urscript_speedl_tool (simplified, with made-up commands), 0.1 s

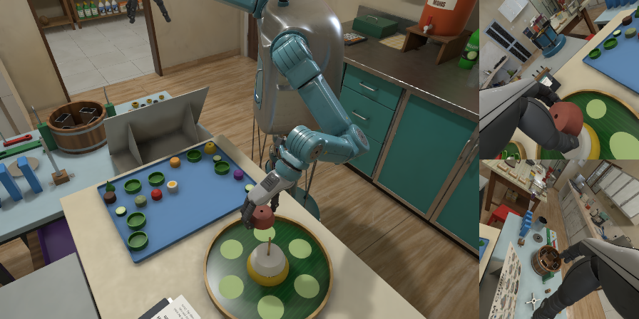R -296 335 1103, 0 100 0, -100 0 -3, 96, tips 15 -12 123, 21 106 124, 4 106 125. L 51 643 530, -1 100 0, 82 1 57, 61, tips 15 -7 124, 21 -83 125, 4 -83 125. Base. Camera 813, 0 65 76, 100 0 0

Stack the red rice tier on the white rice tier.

right: speedl(in_tool([0.000, 0.000, 0.000, 0.00, 0.00, 0.00]), a=5)
right: rq_move(0)
right: set_thumb([0.000, 0.000, 0.000])
right: set_index([0.000, 0.000, 0.000])
right: set_middle([0.000, 0.000, 0.000])
left: speedl(in_tool([-0.113, -0.030, 0.030, 0.00, 0.03, -0.28]), a=5)
left: rq_move(132)
left: set_thumb([0.000, 0.000, 0.000])
left: set_index([0.000, 0.000, 0.000])
left: set_middle([0.000, 0.000, 0.000])
set_base([0.000, 0.000, 0.00])
